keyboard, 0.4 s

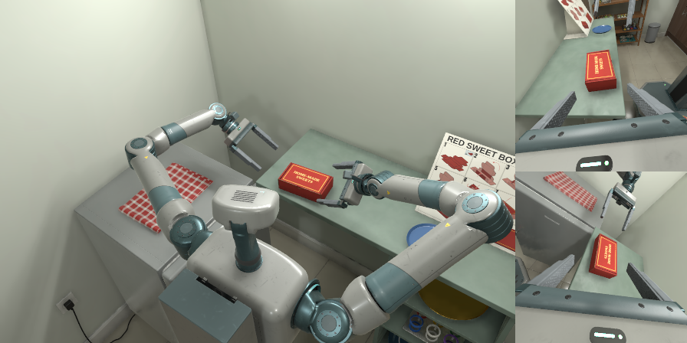R 142 1159 1095, -53 58 62, 47 -41 78, 128. L -75 1221 1319, 71 56 -42, -51 0 -86, 124. Base. Camera 1316, -6 70 71, 100 9 0

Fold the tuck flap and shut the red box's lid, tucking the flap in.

esc
